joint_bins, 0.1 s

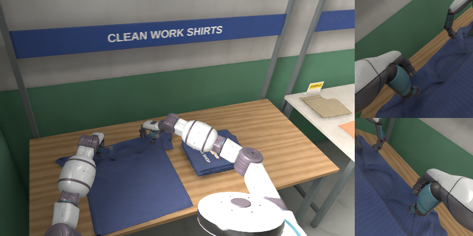R joints 118 20 -77 65 64 -50 20, 1020 34 61, 15 8 -99, 86 48 17, 37, tips 22 30 153, 30 87 155, 6 87 155. L joints 104 45 -54 78 60 -58 13, 985 315 73, 18 -4 -98, -95 24 -18, 36, tips 21 -30 153, 30 -87 155, 6 -86 154. Torso joints 281. Base. Camera -228 403 1262, 72 -32 -62, -34 -94 8

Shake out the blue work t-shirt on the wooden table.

127 128 128 128 127 129 128 80 128 128 128 128 128 128 128 128 128 127 127 128 128 127 128 129 78 128 128 128 128 128 128 128 128 128 128 128 128 128
